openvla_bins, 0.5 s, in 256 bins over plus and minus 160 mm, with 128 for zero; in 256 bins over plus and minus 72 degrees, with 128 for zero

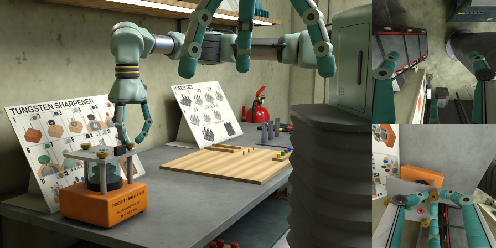R -142 35 1073, 1 99 16, 68 11 -72, 26, tips 0 -21 147, 18 11 147, -18 11 146. L 74 -67 484, 1 99 16, 2 -16 99, 142, tips 0 82 147, 71 -41 147, -71 -41 147. Base. Camera 397, 0 -99 -16

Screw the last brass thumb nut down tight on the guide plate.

128 128 128 128 27 112 47 128 128 128 128 128 128 128 128 128 128 128 128 128 128 128 255 128 128 128 128 128 128 128 128 128 128 128 128
